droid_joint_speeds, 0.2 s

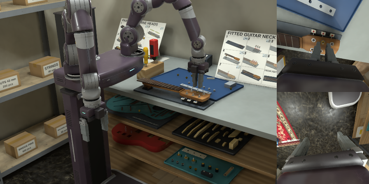R joints 32 19 32 118 0 11 -32, 301 -338 86, 0 0 -100, 0 100 0, 94. L joints 20 22 33 102 0 22 -108, 387 306 94, 0 0 -100, 100 2 0, 20. Torso joints 744. Base. Camera 1237 -1153 767, -60 70 -39, 77 64 -5

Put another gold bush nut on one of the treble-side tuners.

[0.00, -0.01, 0.00, 0.01, 0.00, 0.00, 0.00, 0.00, 0.31, -0.10, 0.06, 0.13, 0.00, -0.08, 0.41, 0.79, 0.000, 0.000, 0.000, 0.00]
